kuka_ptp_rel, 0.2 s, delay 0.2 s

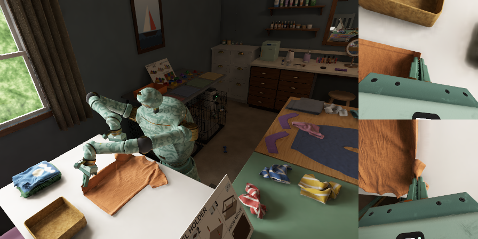R joints 152 39 -113 133 134 -78 96, 424 -119 91, 12 12 -99, 20 -97 -10, 3. L joints 119 -15 -100 43 108 -87 86, 709 -94 55, 46 -2 -89, -1 -100 1, 3. Torso joints 136. Base. Camera 1071 877 920, -69 -53 -49, -58 81 -6

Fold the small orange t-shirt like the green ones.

R: PTP_REL {A1 -0.34, A2 -3.85, A3 1.63, A4 -0.61, A5 -3.29, A6 3.93, A7 9.77}
R: GRIP(0.5)
L: PTP_REL {A1 -0.31, A2 0.79, A3 1.49, A4 -1.80, A5 2.59, A6 -2.37, A7 -2.12}
L: GRIP(0.2)
